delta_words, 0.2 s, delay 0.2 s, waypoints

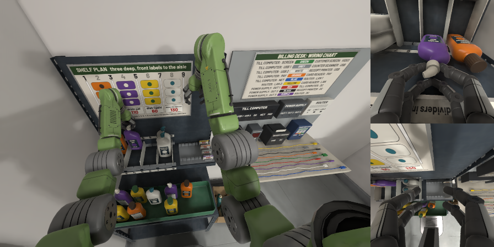R 49 307 535, -10 91 39, 99 6 11, 45, tips 18 -30 147, 18 30 146, -18 30 147, -18 -30 147. L -358 526 586, -4 96 29, -99 1 -15, 20, tips 18 19 146, 18 -17 146, -18 -5 145, -18 5 145. Base. Camera 1692, 0 66 76, 100 0 0

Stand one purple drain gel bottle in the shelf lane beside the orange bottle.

R near 1 tipaway 0 close 1i500500500m500500500r500500500 L down 33 near 2 tipaway 1 ccw 1 tipleft 1 close 15t500478490i500534482m500529481r500470480 B500501500
